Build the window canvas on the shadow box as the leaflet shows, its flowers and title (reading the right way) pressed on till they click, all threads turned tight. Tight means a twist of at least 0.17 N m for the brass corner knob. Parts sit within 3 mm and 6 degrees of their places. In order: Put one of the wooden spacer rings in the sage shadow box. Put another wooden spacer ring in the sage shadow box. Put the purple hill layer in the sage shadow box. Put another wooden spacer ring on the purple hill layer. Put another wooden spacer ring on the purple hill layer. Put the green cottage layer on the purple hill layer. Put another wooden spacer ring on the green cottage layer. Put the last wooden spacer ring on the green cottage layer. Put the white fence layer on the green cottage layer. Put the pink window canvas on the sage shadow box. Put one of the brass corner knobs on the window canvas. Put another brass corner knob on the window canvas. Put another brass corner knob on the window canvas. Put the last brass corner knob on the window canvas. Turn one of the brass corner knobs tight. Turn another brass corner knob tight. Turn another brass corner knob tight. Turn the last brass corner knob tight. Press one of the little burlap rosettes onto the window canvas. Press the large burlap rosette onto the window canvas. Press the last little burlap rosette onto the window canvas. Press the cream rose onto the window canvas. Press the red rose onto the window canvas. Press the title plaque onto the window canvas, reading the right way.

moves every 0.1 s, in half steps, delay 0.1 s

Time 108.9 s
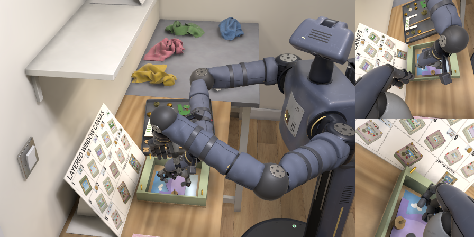C536 R494776527500600500404500530030t515516607i516578608m506543574r490540566l479539559e521708598 L495714486519597482531477408096t515512623i521394624m504394625r487393622l472396602e556688439

R516506605500524500500e500496576
R519508618500528500500e506496587 Le504492498
R519506622500530500500e511498589
R519506622500530498500
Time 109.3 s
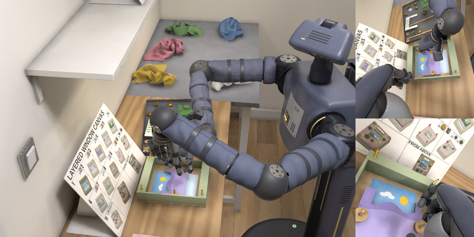C536 R498776547499600500411500545030t515516607i516578608m506543574r490540566l479539559e522707614 L494714486519596482531477408096t515512623i521394624m504394625r487393622l472396602e556688439

R521508622502530498500
R519508624502532500500
R519508624500532500500e539498595
R519508622500530498500e545494594
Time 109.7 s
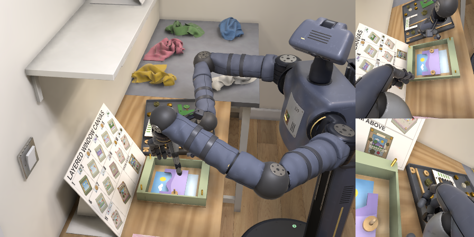C536 R502777573499600500423500564030t515516607i516578608m506543574r490540566l479539559e527709635 L495714486519597482531477408096t515512623i521394624m504394625r487393622l472396602e556688439

R519508622500530498500e552496588
R521508622502530500500e558498587
R519506622502530500500e564494583
R519506622500530500500e572494580
